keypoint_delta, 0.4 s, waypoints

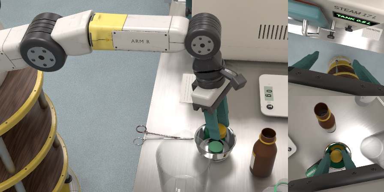R 137 768 676, 17 98 -11, -56 0 -83, 37. L -8 616 1154, 0 100 0, -16 0 -99, 110. Camera 861, -4 69 72, 100 6 0

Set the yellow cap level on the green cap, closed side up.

R497536501497499497502499504 L500500500500500500499500500
